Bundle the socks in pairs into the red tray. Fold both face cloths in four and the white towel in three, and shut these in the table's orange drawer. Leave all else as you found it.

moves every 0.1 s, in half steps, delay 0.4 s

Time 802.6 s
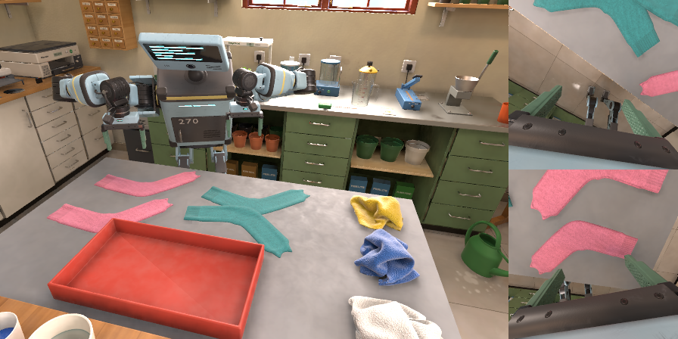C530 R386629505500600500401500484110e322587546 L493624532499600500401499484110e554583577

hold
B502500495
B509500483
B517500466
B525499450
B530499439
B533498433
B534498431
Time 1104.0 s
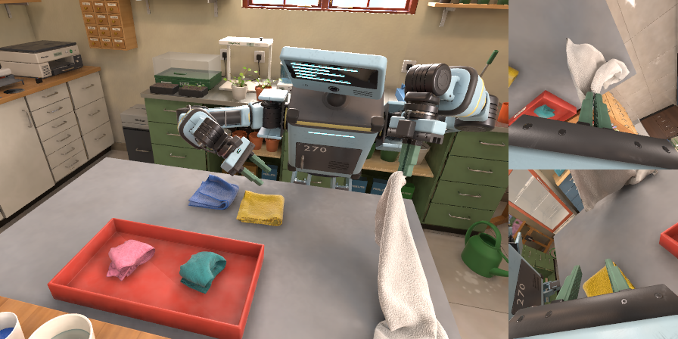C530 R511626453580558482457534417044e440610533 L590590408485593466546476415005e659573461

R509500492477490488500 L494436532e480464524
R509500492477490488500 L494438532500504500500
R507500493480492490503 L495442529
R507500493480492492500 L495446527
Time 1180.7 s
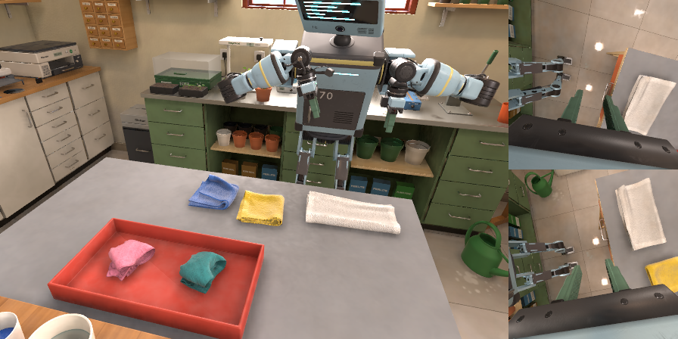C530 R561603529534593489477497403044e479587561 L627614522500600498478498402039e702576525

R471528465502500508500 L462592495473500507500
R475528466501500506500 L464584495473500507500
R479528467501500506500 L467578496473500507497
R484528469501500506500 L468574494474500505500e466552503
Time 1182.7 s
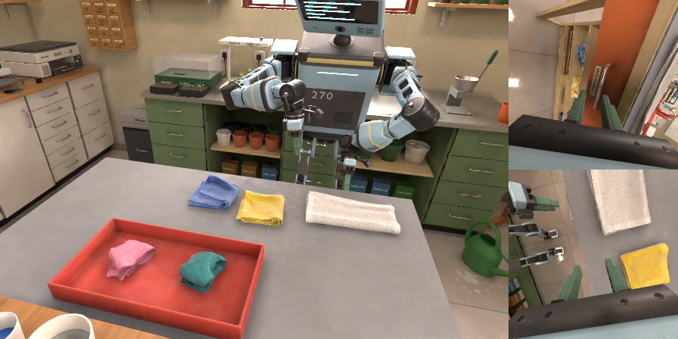C530 R543628503516598494478498402044e482593560 L598680517484571431485429431028e649592514

hold
hold
hold
L498494488498500500497
L495490476
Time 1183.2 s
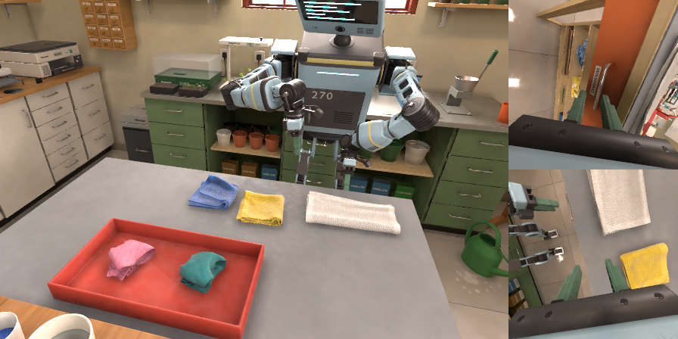C530 R542628503516598494478498402044e482593560 L598680517484571431485429431028e649592514

L497492472498500500500
L497498476498498500500
L496504478
L497510482
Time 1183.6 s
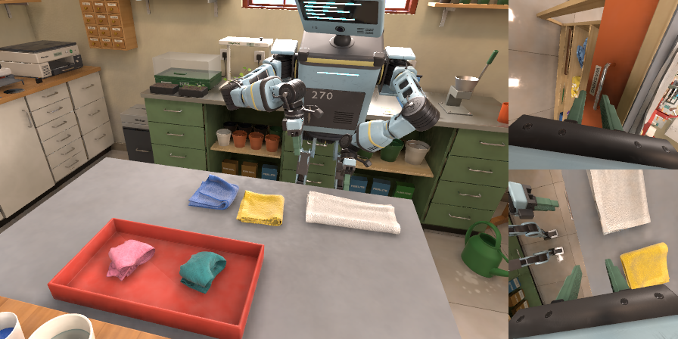C530 R542628503516598494478498402044e482593560 L598680516484571431485429431024e650592514

L497516484
L497520486
L498518488e490502502
L498514490e486498501
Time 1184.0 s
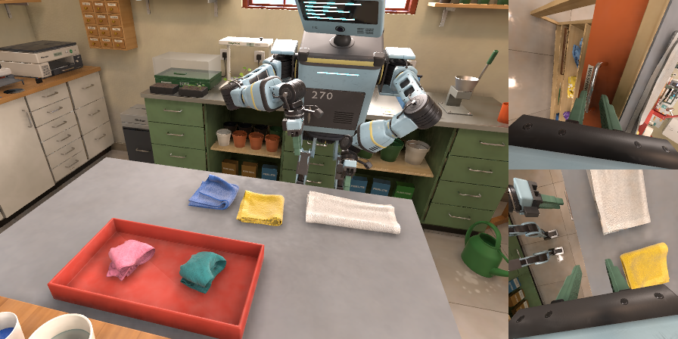C530 R542628503516598494478498402044e482593560 L597679510485570430485428432025e651590513

L497506493
hold
L500500500
hold
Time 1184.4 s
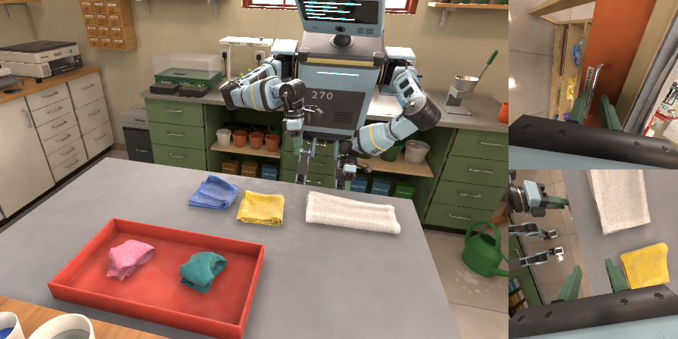C530 R542628503516598494478498402044e482593560 L597683508485570430485428432025e650591514

hold
hold
L500500500500502500491
hold
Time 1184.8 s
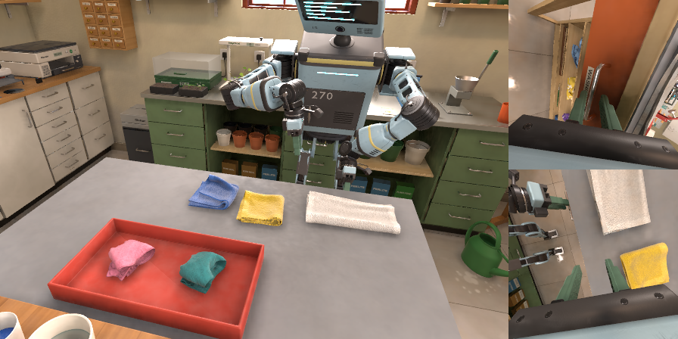C530 R542628503516598494478498402044e482593560 L596684507485570430485428432025e649591514

hold
hold
L500500500500500500493
hold
hold
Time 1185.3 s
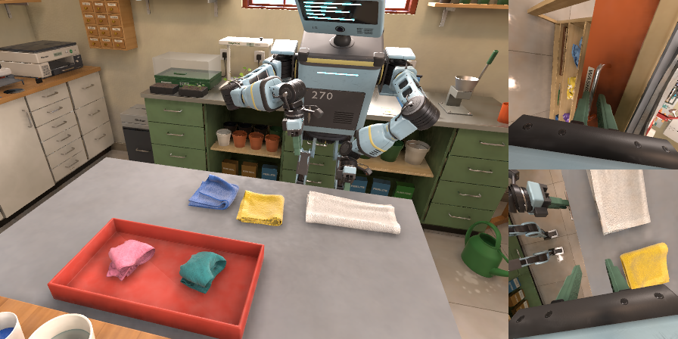C530 R542628503516598494478498402044e482593560 L596684507484570430485428432016e649591514

hold
L500500500500500500494
hold
hold
hold
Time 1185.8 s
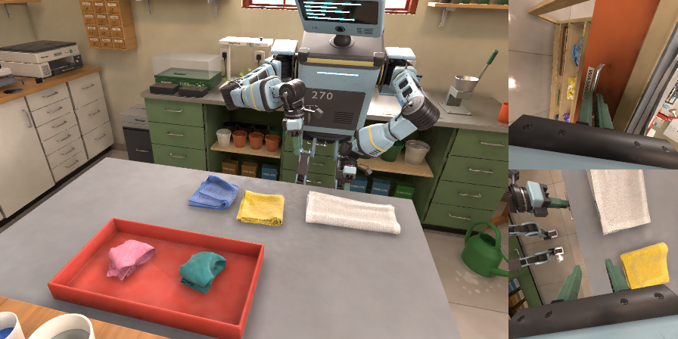C530 R542628503516598494478498402044e482593560 L596684507484570430485428432007e649591514

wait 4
L501500504
L501500506
L502500510502500500500
L502500510
L502500508
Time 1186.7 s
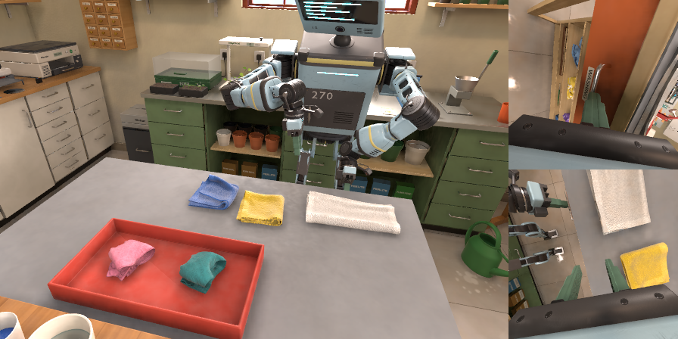C530 R542628503516598494478498402044e482593560 L596684507484570430485428432000e649591514

L502500508
L501500504502500500500
hold
hold
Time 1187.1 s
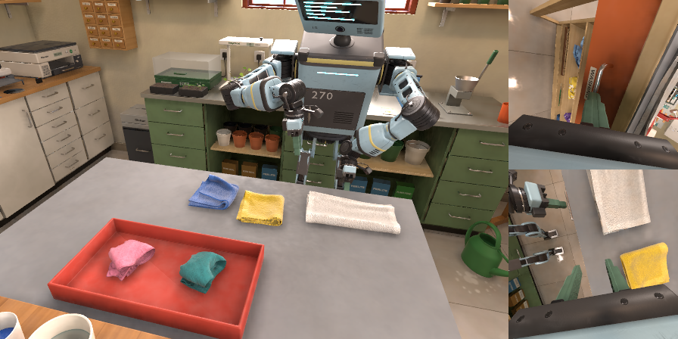C530 R542628503516598494478498402044e482593560 L597684509484570431485429431000e649591514

hold
L500500498500498500510
L499498496500498500519
L499498496
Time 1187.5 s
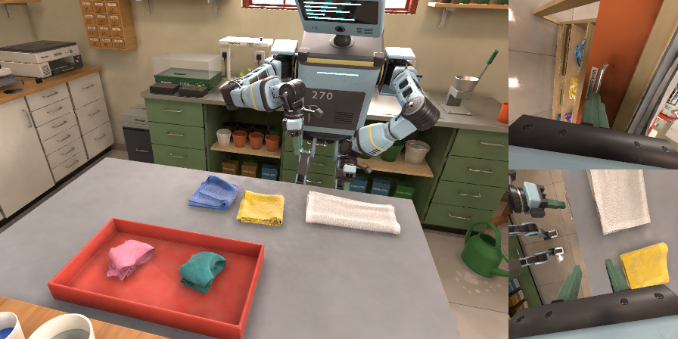C530 R542628503516598494478498402044e482593560 L597684509484571431485429431000e649592514

L499498494500500500512
L499500494
L498500492
L498504490
L498508488
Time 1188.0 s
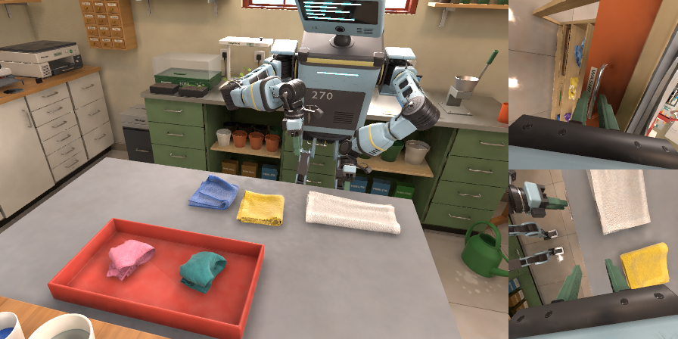C530 R542628503516598494478498402044e482593560 L597684509485571431485429431019e649591514

L497514486
L497516484
L495516487
L498514488
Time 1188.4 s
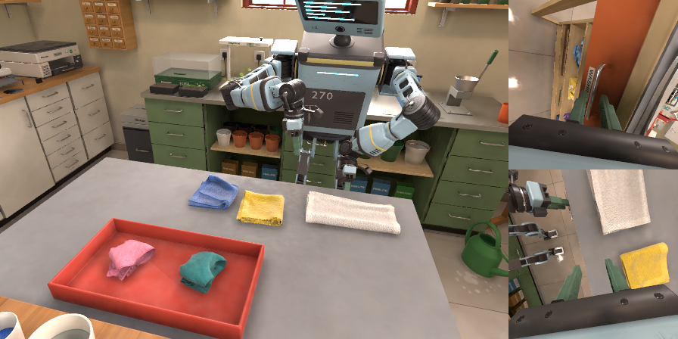C530 R542628503516598494478498402044e482593560 L596684507485571431485429431024e650591513

L499510494
L500504498
hold
hold
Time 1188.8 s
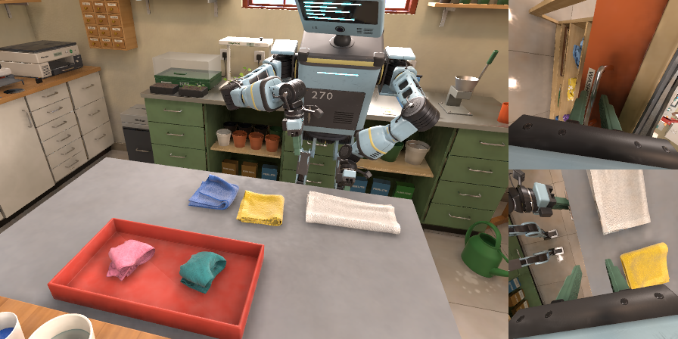C530 R542628503516598494478498402044e482593560 L596687504485571431485429431024e649593514

L500500500500502500493
hold
hold
hold
L500500500500500500492
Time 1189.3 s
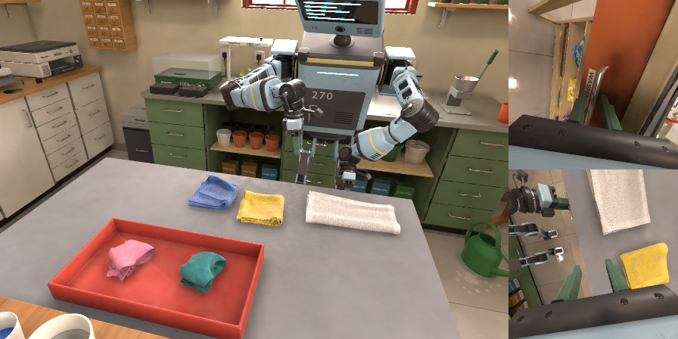C530 R542628503516598494478498402044e482593560 L595688503485571431485430431024e649593514

hold
L500500500
hold
L500500500500500498495
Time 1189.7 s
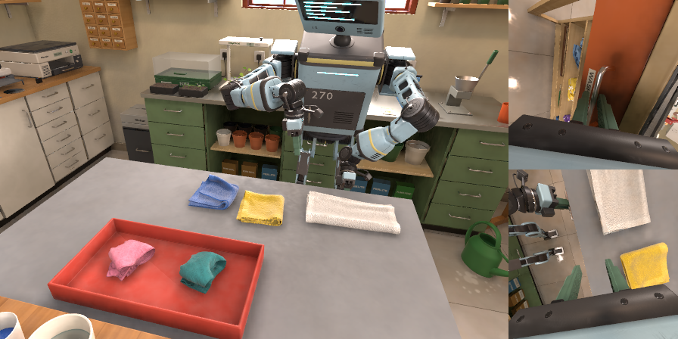C530 R542628503516598494478498402044e482593560 L595688503484571431485429431011e650593514

L500500500500500498495
hold
hold
hold
hold
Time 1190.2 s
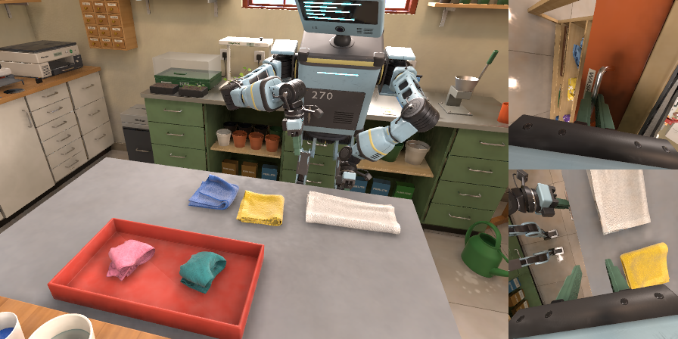C530 R542628503516598494478498402044e482593560 L595688503484571431485430431009e649593514

hold
hold
L501500504
L502500508
L502500512
L503500516502500498500e494496501
L503500518504500499500e494494501
L504500520
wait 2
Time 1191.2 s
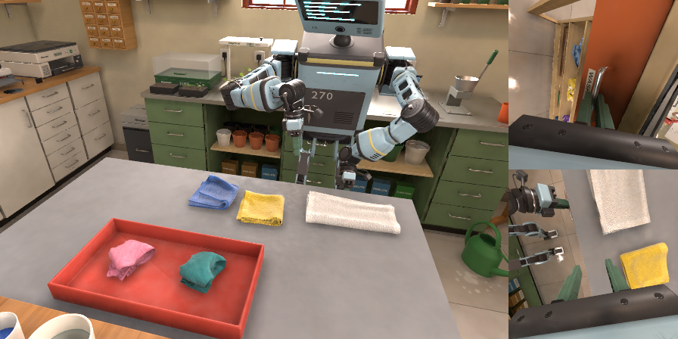C530 R542628502517598494478498402044e482593560 L596688503485570431485429431009e649594514

hold
L504500522506502497500
L507500535
L509500545507502497500
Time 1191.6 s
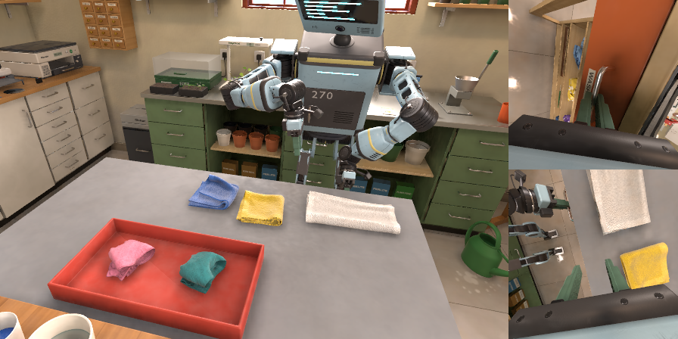C530 R542628502517598494478498402044e482593560 L596688504485571431485430431009e649593514

L509500547508502498500
L509500547510502498500
L510500551509502496500
L510500553511500496500
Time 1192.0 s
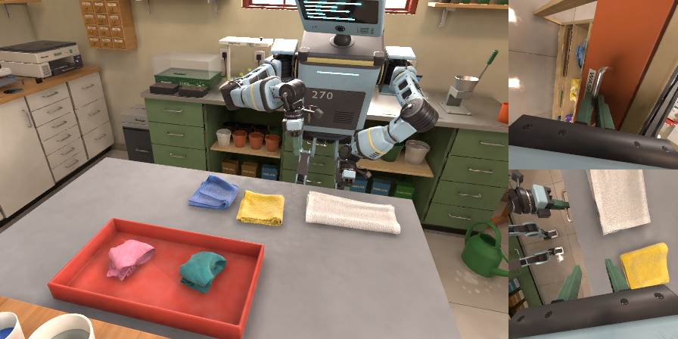C530 R542628502517598494478498402044e482593560 L597688508485572432485431429009e649593514

L511500557513500495500e494500499
L511500559515502495500e494500499
L512500561515502495500e496502501
R500498502 L512502563515502495500e498504500
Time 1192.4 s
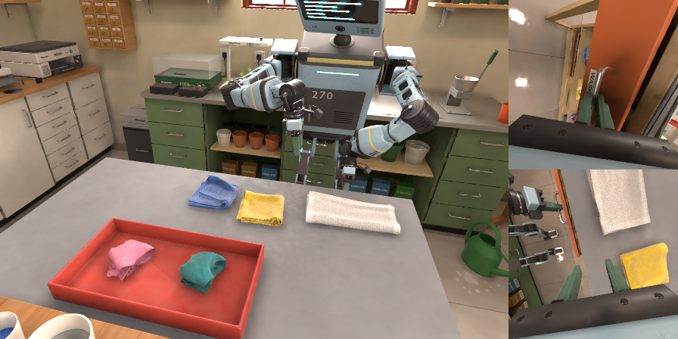C530 R542628502517598494478498402044e482593560 L598688516486576436484435426009e650594514

L513502565517502495500e498506502
L513502565517502495500e498506500
L512502563518502497500e498506502
L512502563518502497500
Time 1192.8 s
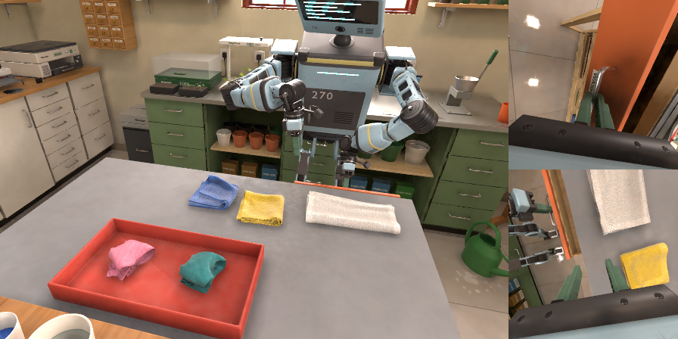C530 R542628502517598494478498402044e482593560 L601688526488582444483442420009e649595514

L512502563517502495500
L512502561515502495500
L512502561516502497500
L511502557516502497500
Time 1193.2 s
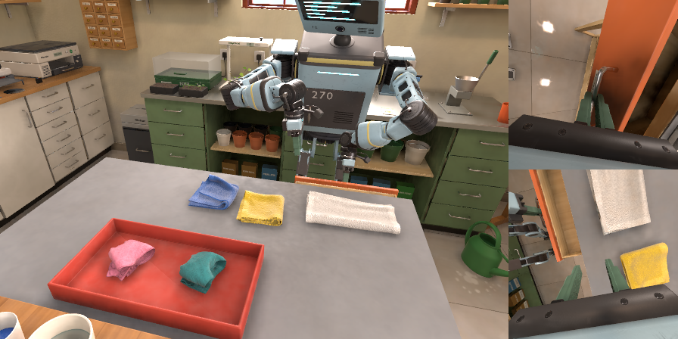C530 R542628502517598494478498402044e482593560 L603688536490587452482451415009e649596515

L508502549514502497500
L504502534510502498500
Le490500500
hold
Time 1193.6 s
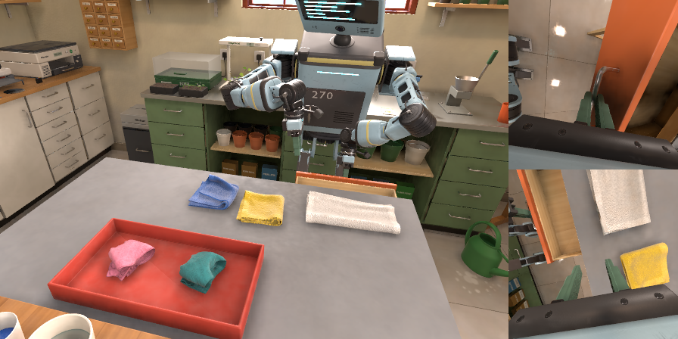C530 R542628502517598494478498402044e482593560 L605689547491591460481459411009e650599516

hold
L503502524508502498500
L505502538510502498500
L508502549512502498500
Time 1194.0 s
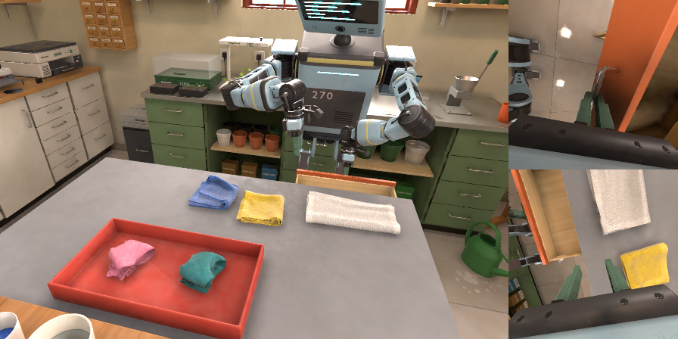C530 R542628503516598494478498402044e482593560 L606689551492593463481462409009e649600516

L508502551512502498500
L508502551512502498500
L508502549512502498500
L507502546512502498500
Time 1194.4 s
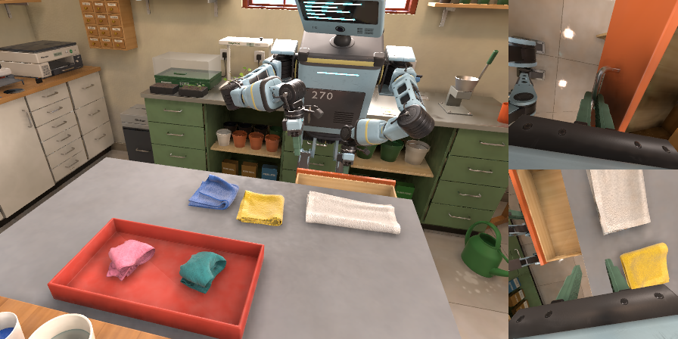C530 R542628502516598494478498402044e482593560 L607689555493594467480466408009e649601516

L506502544510502498500
L506502542510502498500e487512507
L506502542510502498500
L503502536508502498500
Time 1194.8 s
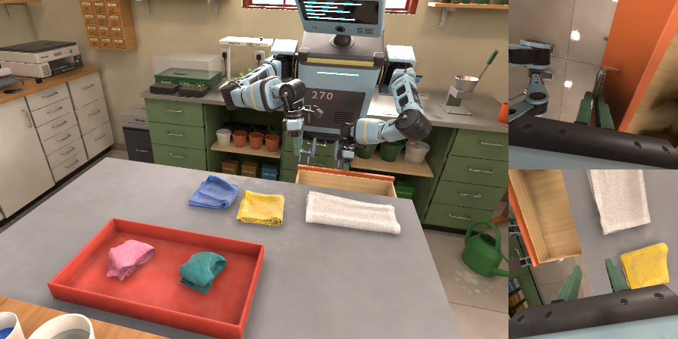C530 R542628502516598494478498402044e482593560 L609689562494596471480471406009e648604517

L502502532508502498500
L501502524
hold
hold
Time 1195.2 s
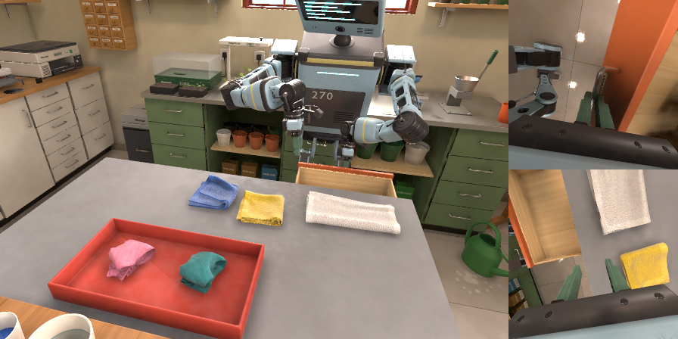C530 R542628502516598494478498402044e482593560 L611689569495597476480475405009e646608519

hold
L498502511504502499507
L498502509504502499510
L497502507504502499505
L500500498
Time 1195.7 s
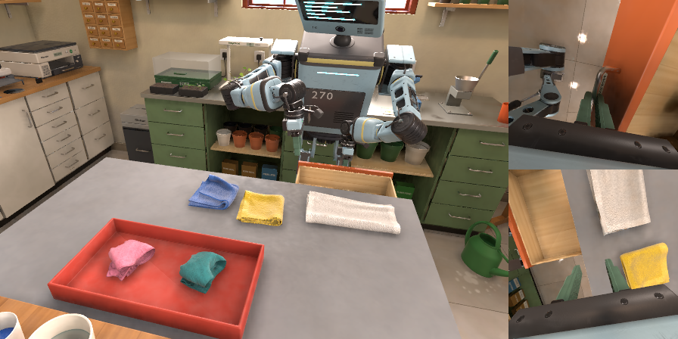C530 R542628502516598494478498402044e482593560 L611689570495597476480476405009e646608519

L501500496500500500503
L502498498
L500490500504500499500
L500484502508500498500
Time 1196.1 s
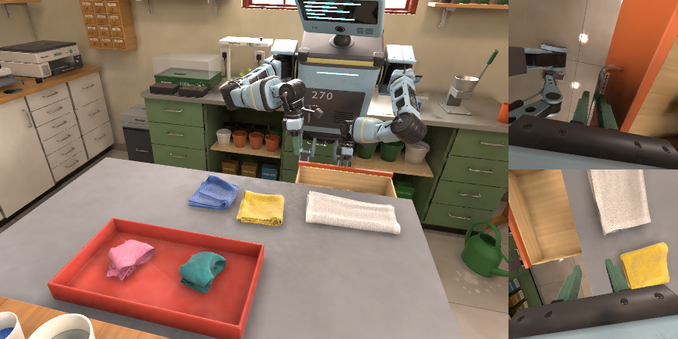C530 R542628503517598494478498402044e482593560 L610689571495597478479477405014e646609519

hold
hold
L500500500
hold
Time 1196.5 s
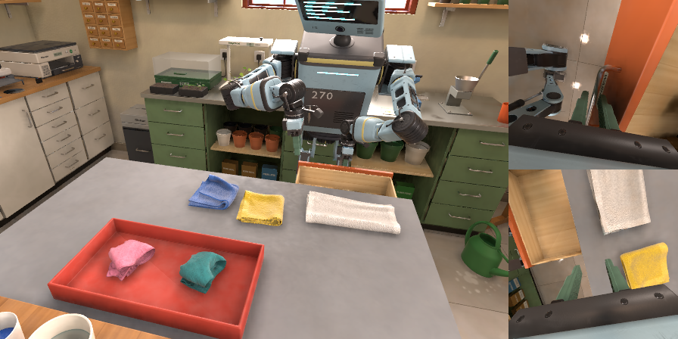C530 R542628503516598494478498402044e482593560 L611687571496598480479479405019e646607519

L500498500502500500500
L500486502510500498500
L501472504518500497500
L501468504525500493500
L503468504531500492500e530446484
L502466500535500491500
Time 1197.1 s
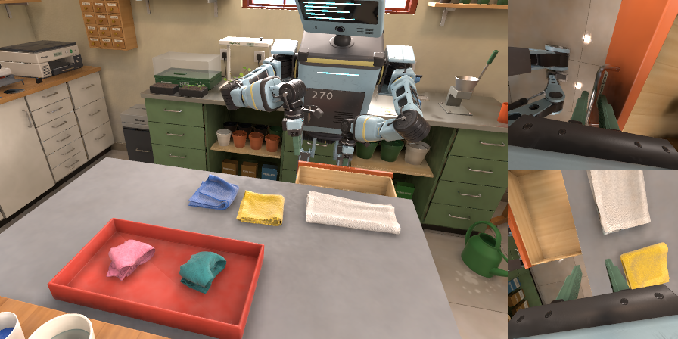C530 R542628503516598494478498402044e482593560 L611686571496598482479481404019e648606518

L499462496535500491503
L498458490533498492500
L499454482529498494504
R502502498 L502456469
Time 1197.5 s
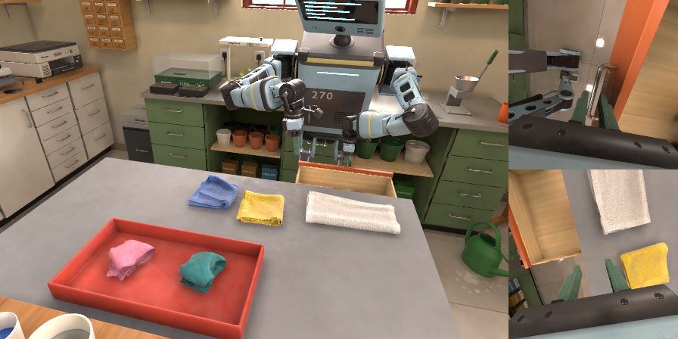C530 R542628503517598494478498402044e482593560 L611680572500600499478499402019e653597515

R506506497498500502500 L506460456506500499503
R511512494 L511462439e543446502
R516514489498500502500 L513464420498500500503e550444507
R518518486 L519466407
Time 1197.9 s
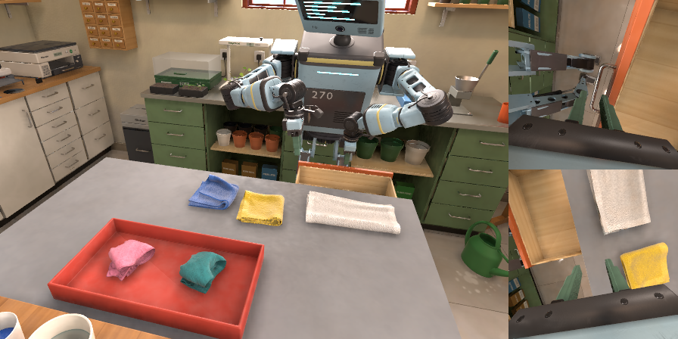C530 R542628503517598494478498402044e482593560 L611671570505597523479523405025e661585512

R522520486498500502500 L520468401498500498503
R522522486498500502500 L519472399496500499500
R520520486496502503500 L515474399
R518520488 L514476402494500501500
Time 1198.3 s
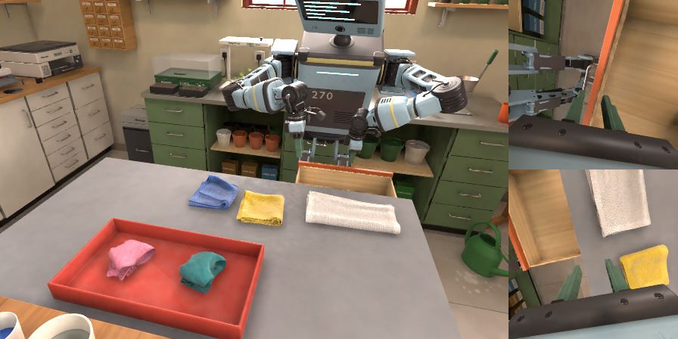C530 R545630501515599493478496403044e485594558 L613661555505597524479525405031e674571514

R520520490498500502500 L512478402490500502505e518480509
R522522490499500504500 L511480400486500503500e514480508
R520524490 L509482397484500503500e511486506
R522524490498500502500 L508484395482500503500e509490504
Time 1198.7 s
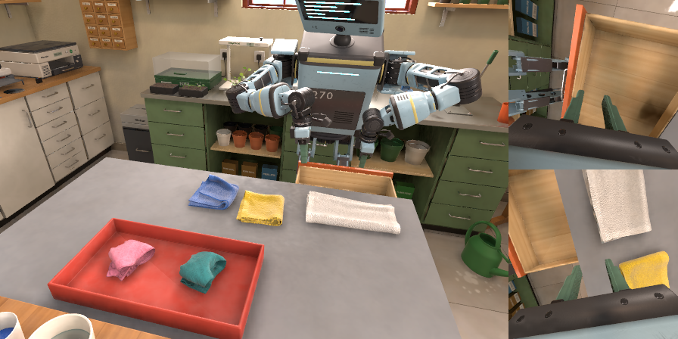C530 R549635498513599492478495403044e488595556 L617656536505597523479523405034e682567516

R520524490498500502500 L509484397480502504504e505492503
R521522492498500502500 L507484401480502504500e502496502
R520520490496500503500 L507484407480500504500e502496502
R519522492 L506490417482500503500e500500500
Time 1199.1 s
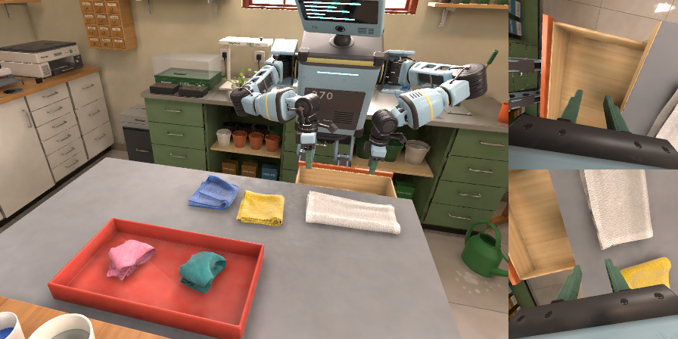C530 R553639496511599491478493403044e493597554 L619651514503599514479515403039e686564518

R515514493498500502500 L505490430484500503500e498494500
R507510497 L502494459490500502500e496498499
L501498485
R500500500
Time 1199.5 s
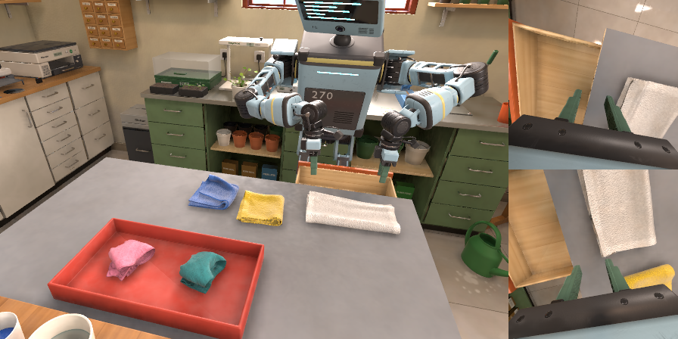C530 R558644494509599489478492403044e497599552 L621648493500600501478501402043e687563518

hold
hold
hold
R501514484499500504505 L495514485498498500506
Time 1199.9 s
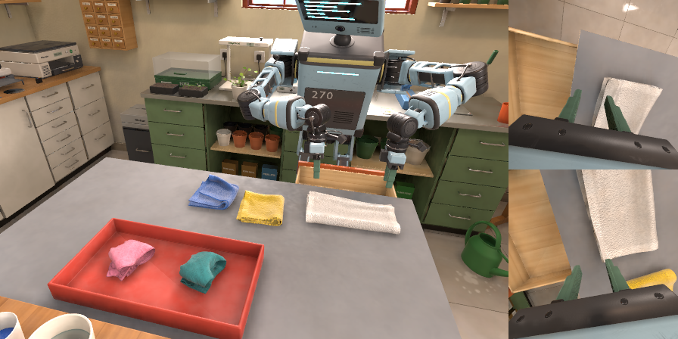C530 R560647493508599489478491403044e499600552 L621646483498600493478493403043e686562518

R502530469498498509510 L490528469494498501511
R505540460498498513500 L486538458492498502500
R504542458496498513500 L487538456492498502500
R503540465496498511500 L489536463494500501500
R501536473498498509500 L491532473494500501500
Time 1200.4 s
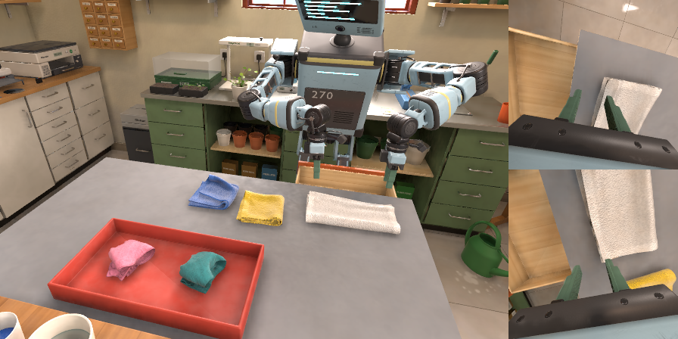C530 R560648491506599488478490403054e502600550 L621648481498600492479492403051e684564517

R501530484 L493526485
R502528491500500500503 L497524493498500500503
R501524496500500500500 L499522494
R501522496 L499520496
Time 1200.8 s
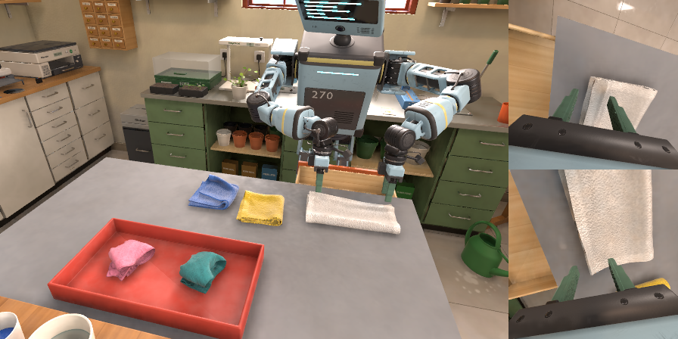C530 R560656484498599487481487403054e509601548 L619655473498599488480488403054e680569515

R501518496 L500516498
R500516498 L500512498
R500510500 L500508500
R500504500
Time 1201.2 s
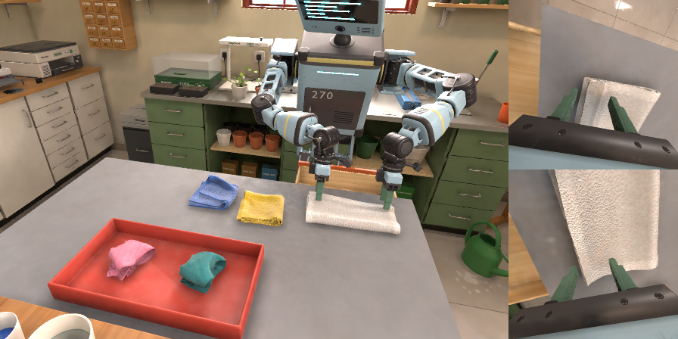C530 R561662481497599487482486403057e513603548 L618661471497599486480486403057e678572515

hold
hold
R500504500 L500504500
R500506500 L500506500
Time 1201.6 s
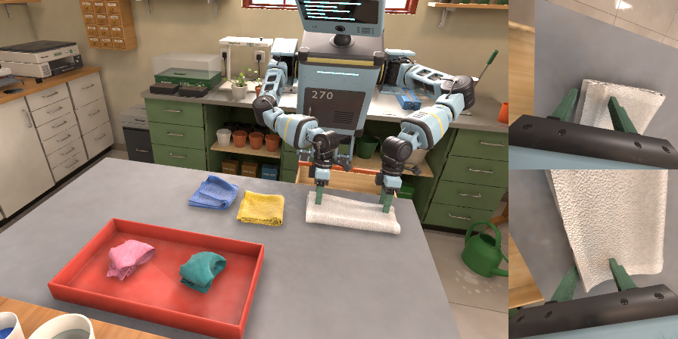C530 R561666481497599486482486403057e514604548 L617663470497599486480486403057e677574514

R500506500 L500506500
hold
hold
hold
R500504500 L500504500
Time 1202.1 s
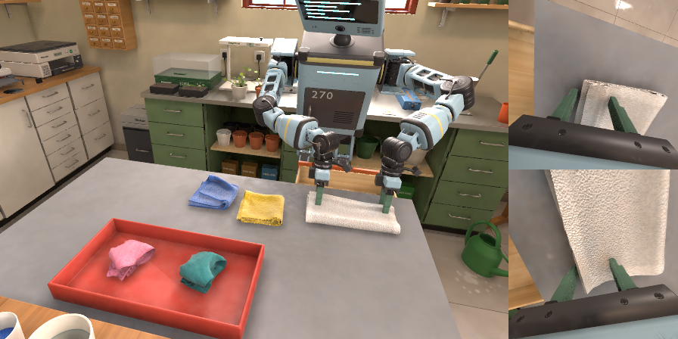C530 R561666481497599486482486403057e514604548 L617664471497599486480486403057e677574514

R500508500 L500508500
hold
hold
hold
R500506500 L500504500
